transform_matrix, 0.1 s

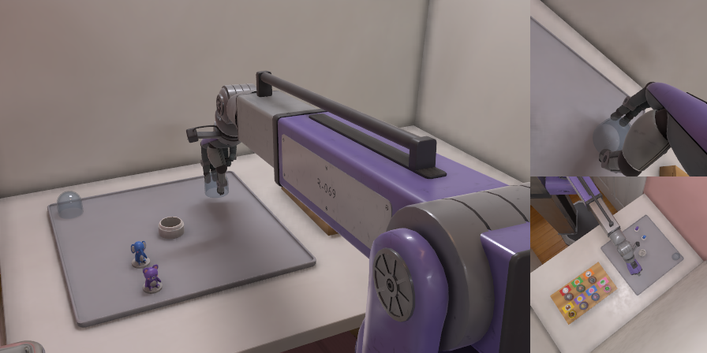R 465 -628 68, 0 0 -100, 57 -82 0, 42, tips 15 14 122, 24 71 123, 6 72 123, -8 30 72, -16 30 63. Base. Camera 151 422 605, 18 -88 -43, -98 -20 0
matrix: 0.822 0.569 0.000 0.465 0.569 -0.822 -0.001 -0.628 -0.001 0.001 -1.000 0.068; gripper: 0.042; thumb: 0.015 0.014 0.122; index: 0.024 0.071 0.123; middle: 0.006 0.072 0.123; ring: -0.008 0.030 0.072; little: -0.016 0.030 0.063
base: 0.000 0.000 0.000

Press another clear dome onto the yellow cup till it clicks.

matrix: 0.837 0.547 -0.001 0.446 0.547 -0.837 0.000 -0.642 -0.001 0.000 -1.000 0.112; gripper: 0.027; thumb: 0.015 0.025 0.120; index: 0.023 0.063 0.122; middle: 0.006 0.065 0.121; ring: -0.008 0.029 0.068; little: -0.016 0.030 0.060
